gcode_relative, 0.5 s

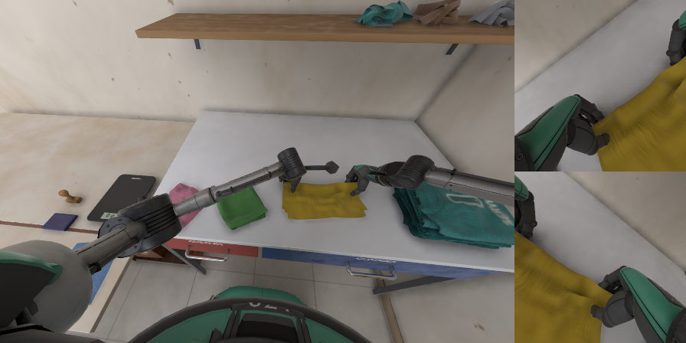R 487 -285 844, -9 8 -99, 99 10 -8, 17, tips 15 30 125, 21 62 125, 4 62 125, -12 62 121, -28 64 109. L 482 -80 844, -11 -10 -99, -99 2 10, 16, tips 15 -31 125, 21 -62 126, 4 -62 125, -13 -62 122, -28 -63 110. Base. Head 6 46. Camera 110 8 1352, 64 7 -76, 10 -99 -1

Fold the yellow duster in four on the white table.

T1 G91 G1 X5.8 Y0.3 Z1.2 A0.5 B-5.0 C-0.3 S27.8
T1 M100 (thumb) -0.5 -2.4 0.6
T1 M100 (index) 0.2 2.9 0.1
T1 M100 (middle) 0.0 2.9 0.4
T1 M100 (ring) 0.0 2.8 0.0
T1 M100 (little) -0.3 3.0 0.0
T2 G91 G1 X7.2 Y0.0 Z1.1 A-0.6 B-5.0 C0.4 S26.6
T2 M100 (thumb) -0.4 1.2 0.5
T2 M100 (index) 0.0 -1.2 0.3
T2 M100 (middle) -0.1 -1.6 0.3
T2 M100 (ring) 0.0 -1.8 0.0
T2 M100 (little) -0.5 -2.1 0.0
